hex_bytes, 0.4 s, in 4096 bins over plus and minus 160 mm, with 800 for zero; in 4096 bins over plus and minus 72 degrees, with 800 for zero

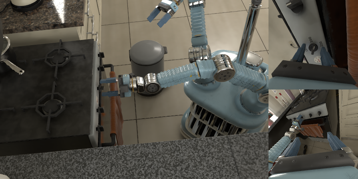R 26 948 1233, -71 44 -55, -47 30 83, 94. L -228 1047 899, -100 0 -5, 3 87 -50, 52. Camera 1832, -6 76 64, 100 8 0

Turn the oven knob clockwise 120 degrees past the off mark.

8008008008008008000008087FC49280080080009C
